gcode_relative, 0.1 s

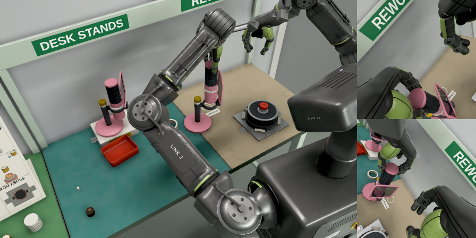R 486 -105 1101, -2 0 -100, 83 56 -1, 30, tips 15 24 124, 24 69 125, 6 69 125, -10 40 66, -21 39 59. L 508 45 1070, -1 0 -100, -98 18 1, 34, tips 15 -22 124, 24 -72 125, 6 -72 125, -10 -43 56, -22 -42 51. Base. Camera -218 433 1647, 67 -24 -71, -38 -92 -4

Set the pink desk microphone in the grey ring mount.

T1 G91 G1 X0.0 Y0.4 Z0.0 A0.0 B0.0 C0.0 S30.0
T2 G91 G1 X0.5 Y0.1 Z-1.8 A0.0 B0.0 C0.0 S19.9
